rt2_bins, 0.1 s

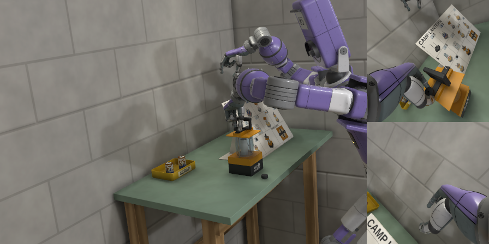R 465 -394 381, 32 -11 -94, 89 -30 34, 28, tips 16 17 124, 15 77 126, 6 44 74, -10 40 66. L 468 -79 199, 1 0 -100, -41 91 0, 10, tips 15 -29 124, 15 -65 125, 7 -44 67, -10 -41 58. Base. Camera 588 1597 643, 5 -97 -23, -99 -3 -11

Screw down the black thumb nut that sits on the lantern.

0 128 128 128 128 128 128 181 128 128 128 128 128 128 128 128 128 128 128 128 128 128 128 128 128 117 255 128 133 129 127 123 129 128 128 128 128 128 128 128 128 128
